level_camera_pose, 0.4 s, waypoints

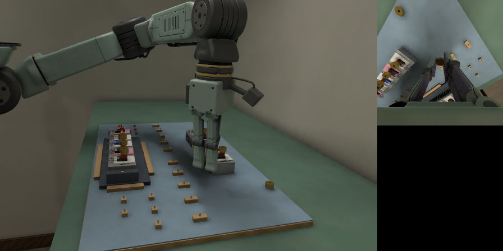R 47 202 458, 0 100 0, -49 0 -87, 16. Base. Camera 292, 1 29 96, 100 -5 0
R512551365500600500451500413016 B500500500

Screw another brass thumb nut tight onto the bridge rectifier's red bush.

R495541380499600500504500400011
